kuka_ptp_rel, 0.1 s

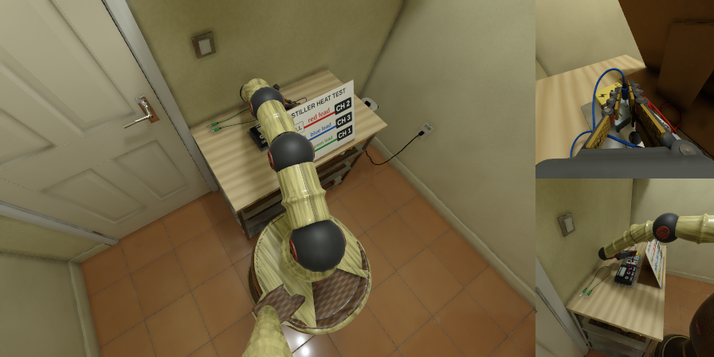R joints 21 73 18 41 -64 90 -44, 593 -480 97, -59 -74 -32, -78 63 0, 13. Torso joints 286. Base. Camera 31 150 958, 35 -27 -90, -60 -80 0

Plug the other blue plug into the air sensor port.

PTP_REL {A1 0.55, A2 -2.43, A3 0.68, A4 1.69, A5 2.28, A6 -2.83, A7 -0.48}
GRIP(0.4)
